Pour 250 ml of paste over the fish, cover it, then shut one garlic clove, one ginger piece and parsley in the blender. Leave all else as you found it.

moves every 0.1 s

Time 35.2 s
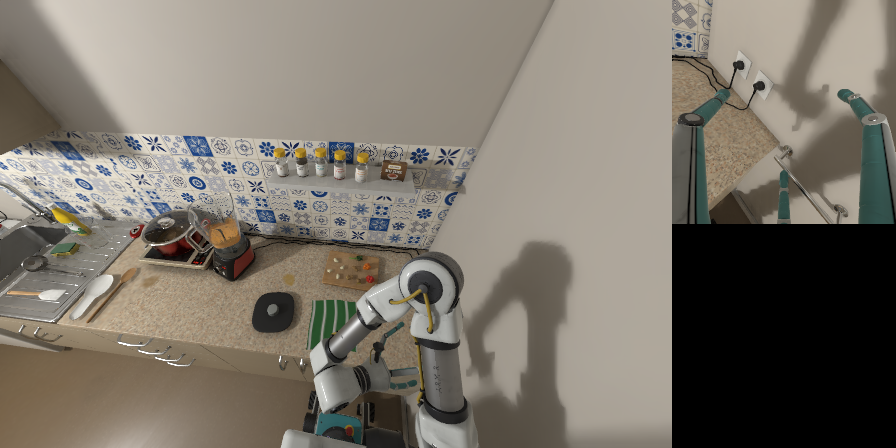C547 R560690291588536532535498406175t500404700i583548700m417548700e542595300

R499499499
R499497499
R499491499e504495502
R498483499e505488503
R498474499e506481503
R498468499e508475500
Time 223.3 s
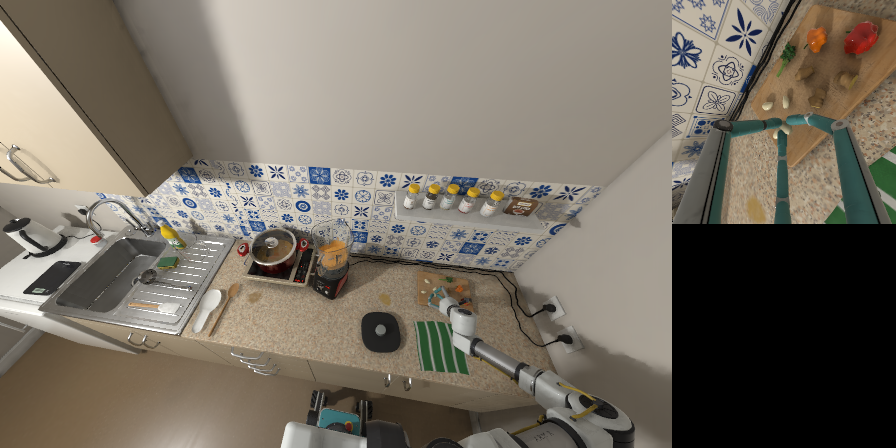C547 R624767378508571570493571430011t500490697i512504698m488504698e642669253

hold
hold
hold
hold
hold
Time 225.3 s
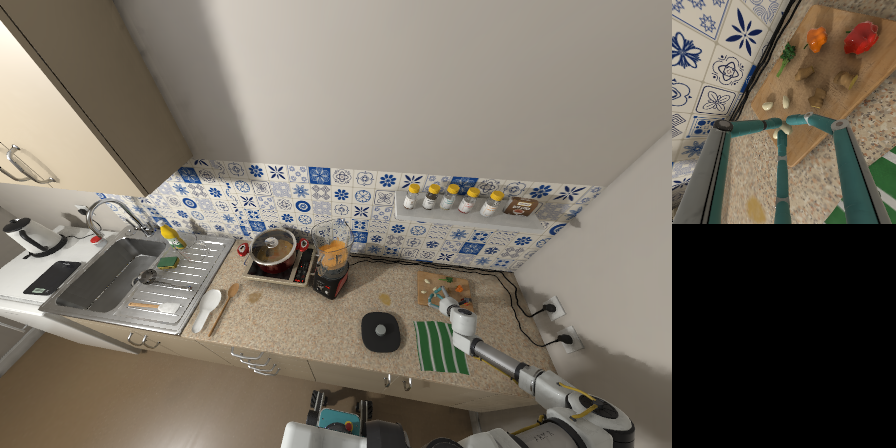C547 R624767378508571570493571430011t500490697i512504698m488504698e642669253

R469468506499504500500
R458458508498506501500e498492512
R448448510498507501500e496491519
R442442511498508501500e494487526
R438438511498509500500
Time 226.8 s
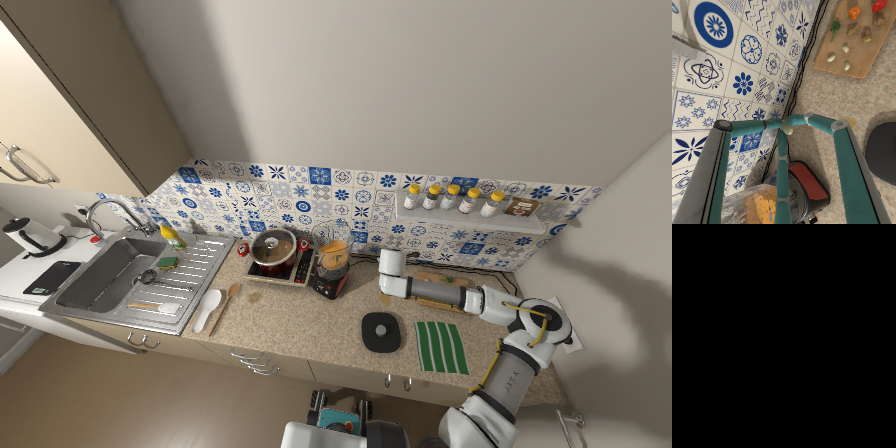C547 R560700392527577559467564431011t500490697i512504698m488504698e616639300

R434439514497508500500
R432445516497506501500e437466533
R430453519497503501500e435471529
R429464522497500502500e436479526
R428473525497497502500e435487525
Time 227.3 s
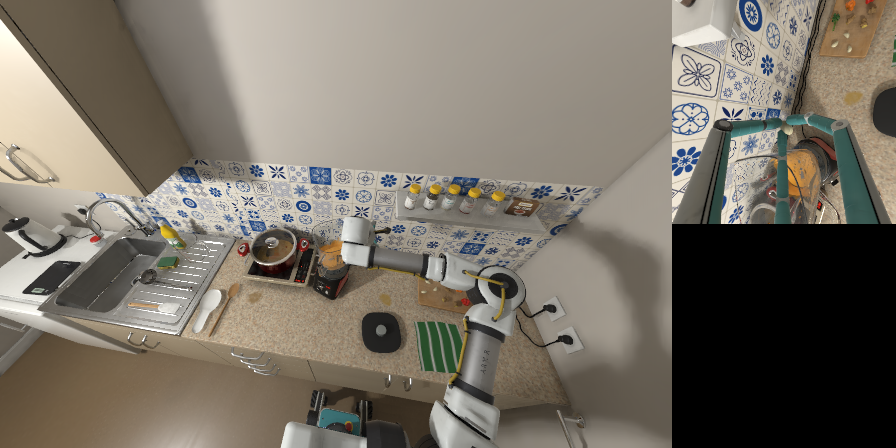C547 R534679399530579553461561431011t500490697i512504698m488504698e590625314

R428481527496494502500e435494523
R429489529496492502500e437500520
R433501528497491502500
R440514525498492502500
R456530518499494501500
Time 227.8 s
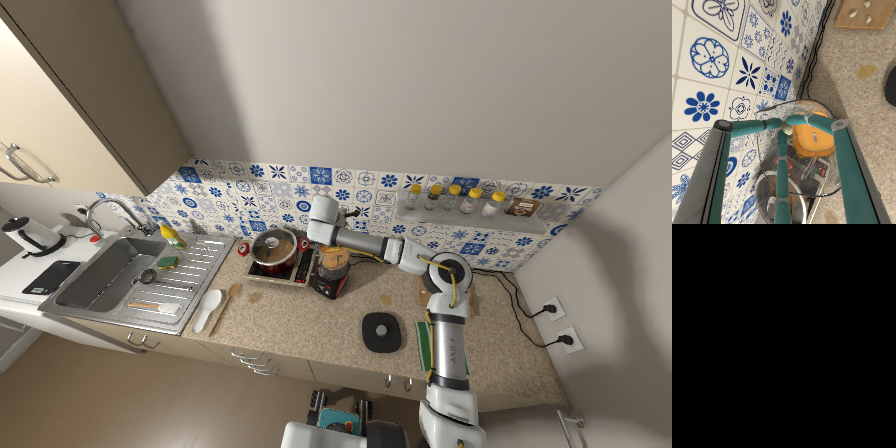C547 R509679414523583550467555423011t500490697i512504698m488504698e568627326

R472543511500496501500
R487551504
R495553500e503527508
R499546499e503521506
R499535499
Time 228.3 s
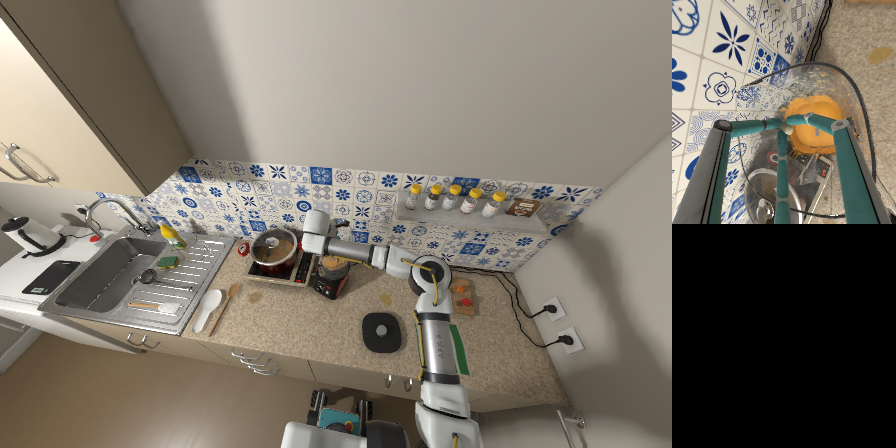C547 R503698417520584551469555422011t500490697i512504698m488504698e565637330

R499521499
R498510498
hold
hold
hold
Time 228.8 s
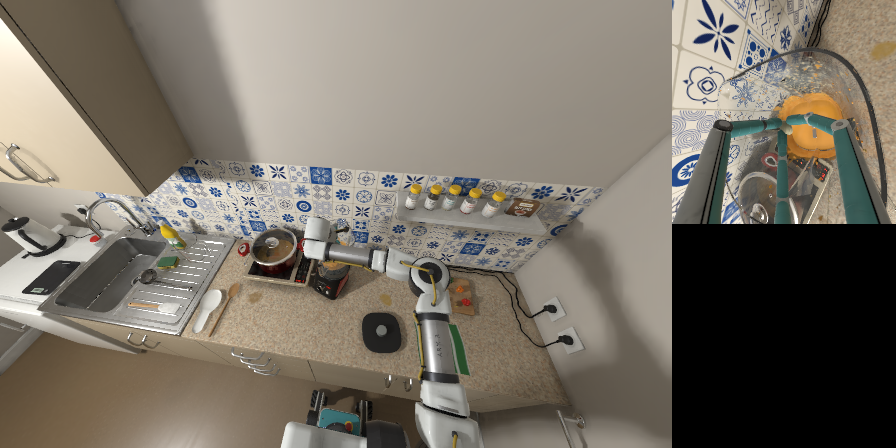C547 R503704417520584551469555422011t500490697i512504698m488504698e565639330

hold
hold
hold
R498499498
hold
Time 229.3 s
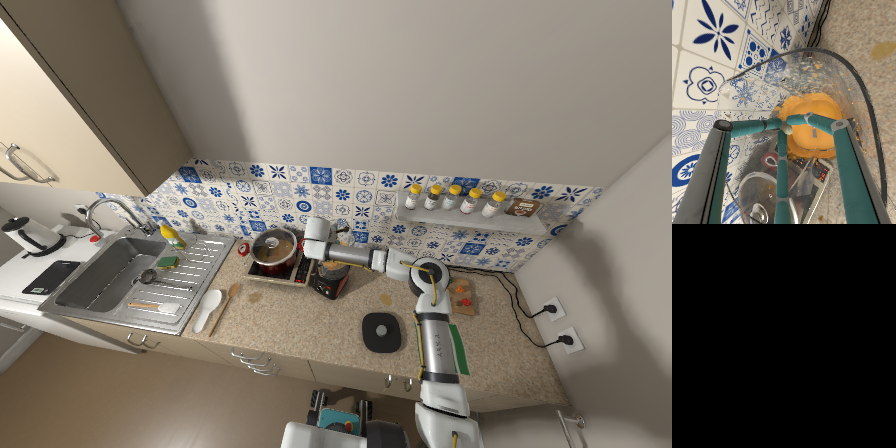C547 R502704417520584551469555422011t500490697i512504698m488504698e565639330

hold
hold
hold
hold
hold
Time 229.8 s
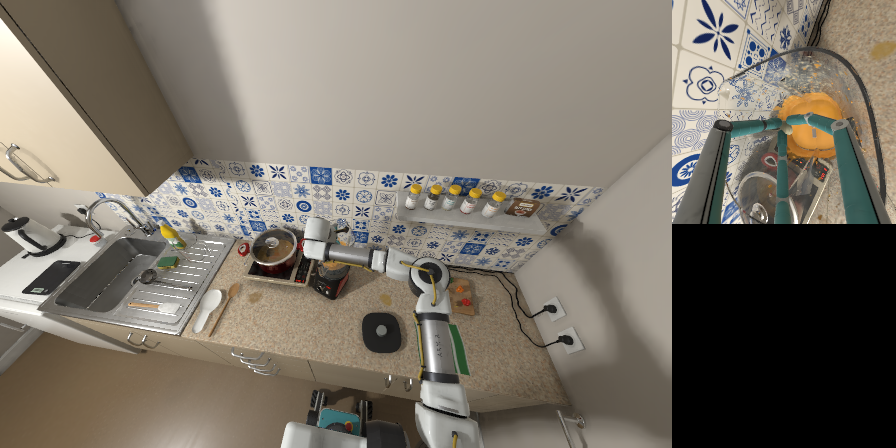C547 R502704417520584551469555422011t500490697i512504698m488504698e565639330

hold
hold
hold
hold
hold
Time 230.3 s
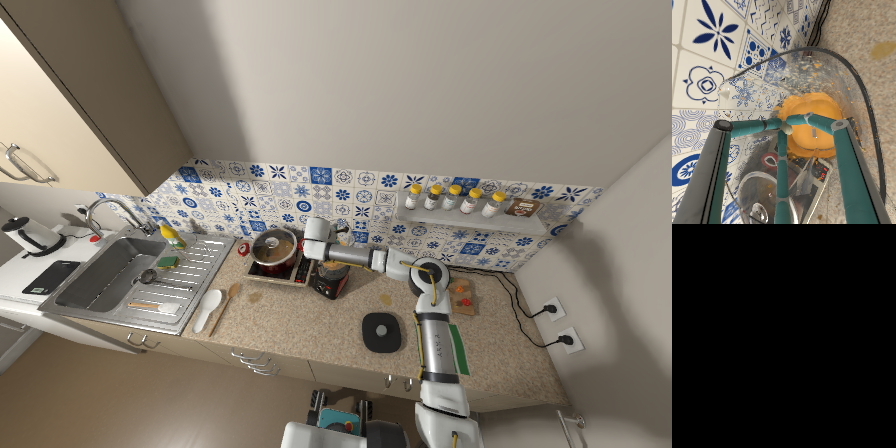C547 R502704417520584551469555422011t500490697i512504698m488504698e565639330

hold
hold
hold
hold
hold
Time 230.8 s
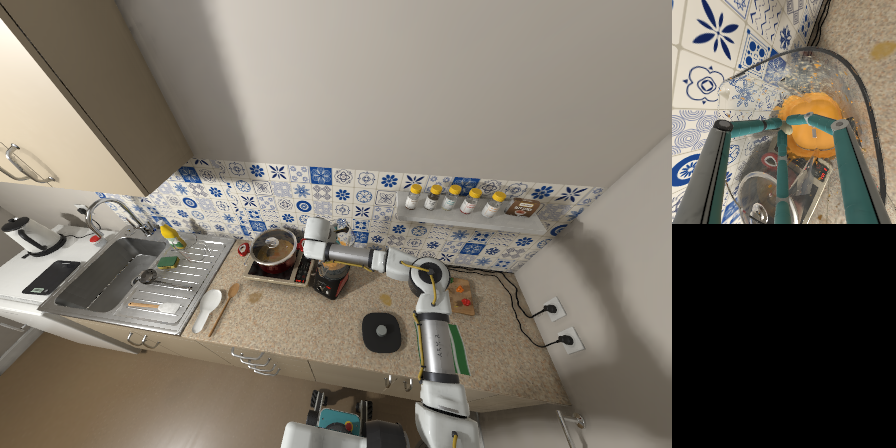C547 R502704417520584551469555422011t500490697i512504698m488504698e565639330

hold
hold
hold
hold
hold
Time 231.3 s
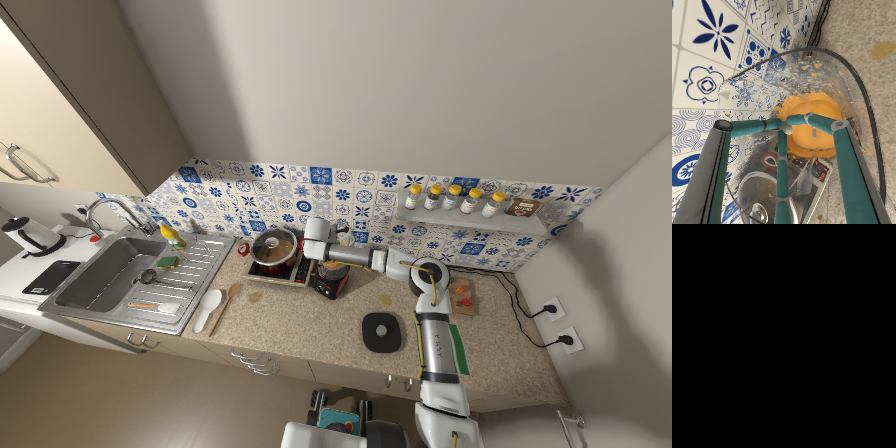C547 R502704417520584551469555422011t500490697i512504698m488504698e565639330

hold
hold
hold
hold
hold
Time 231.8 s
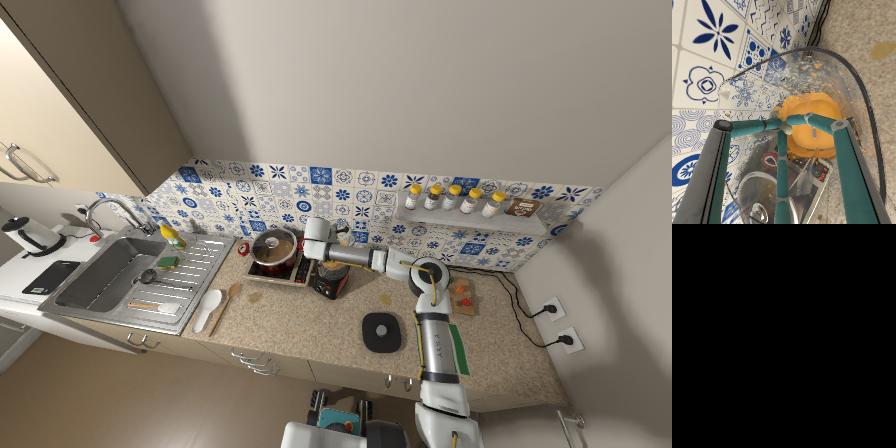C547 R502704417520584551469555422011t500490697i512504698m488504698e565639330

hold
hold
hold
hold
hold
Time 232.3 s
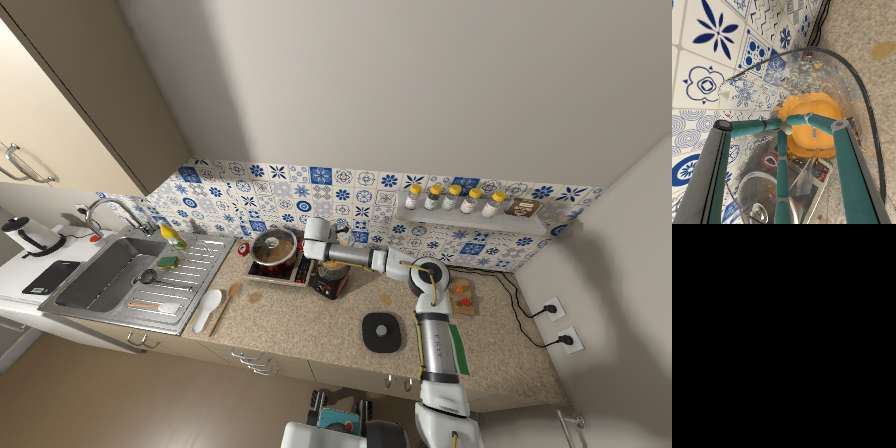C547 R502704417520584551469555422011t500490697i512504698m488504698e565639330

hold
hold
hold
hold
hold
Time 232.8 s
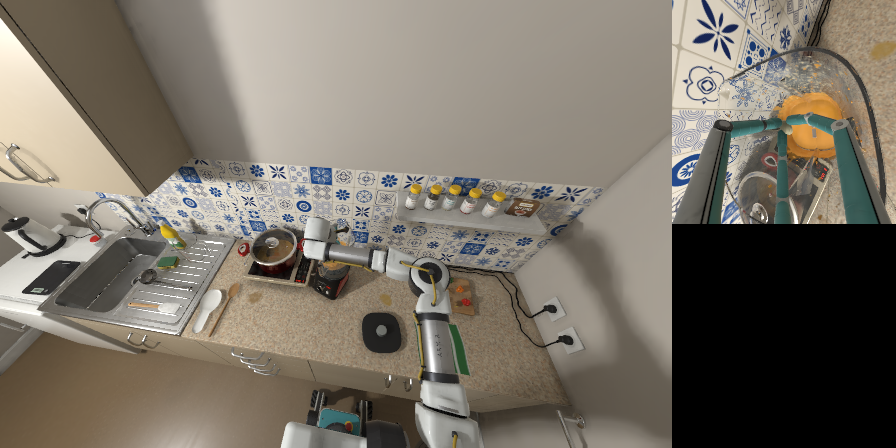C547 R502704417520584551469555422011t500490697i512504698m488504698e565639330

hold
hold
hold
hold
Rt500497501i497501499m503501499
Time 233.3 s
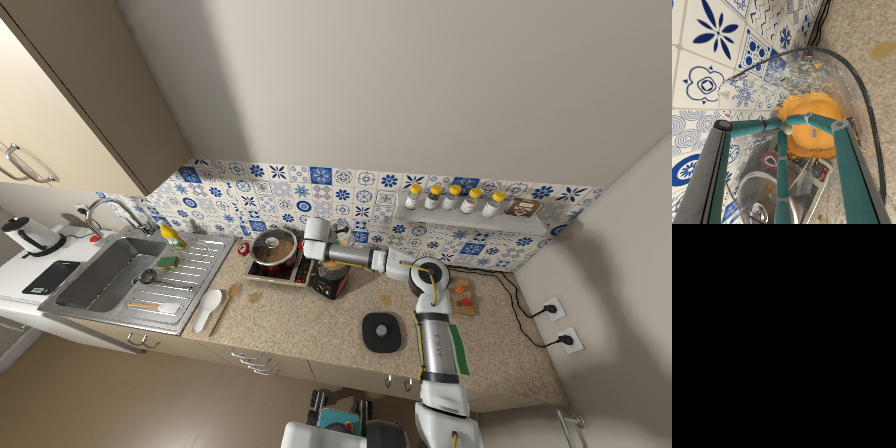C547 R502704417520584551469555422011t500490697i512504698m488504698e565639330

Rt500489502i505506501m495506501
Rt500483502i511510501m489509501
Ri512509501m489508501
Rt500493501i508505501
hold
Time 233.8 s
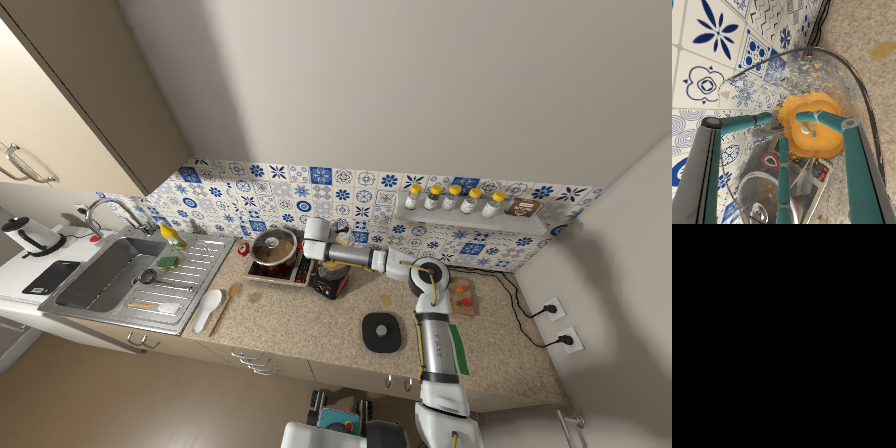C547 R502704417520584551469555422042t500473699i524514699m476513699e565639330

hold
hold
hold
R499498499
R499489499
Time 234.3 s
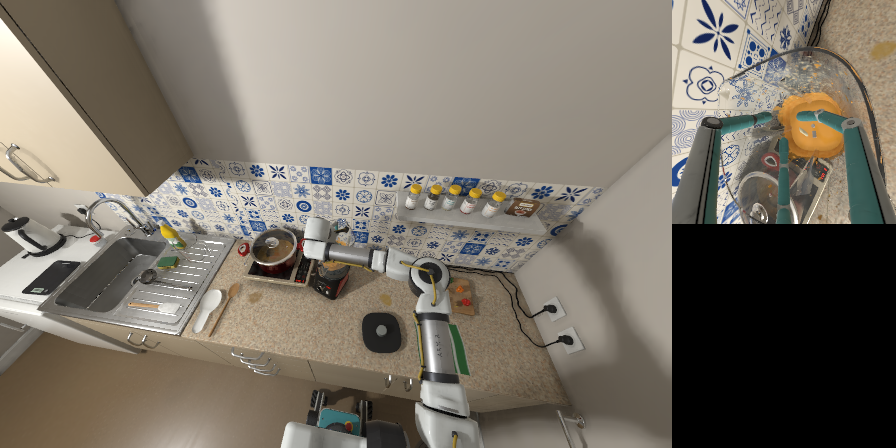C547 R502704417520584551469555422043t500472700i525514700m476514699e565639330

R499477499
R499459499
R499446498
R506439494500501499500
R516442487500502499500e511470488
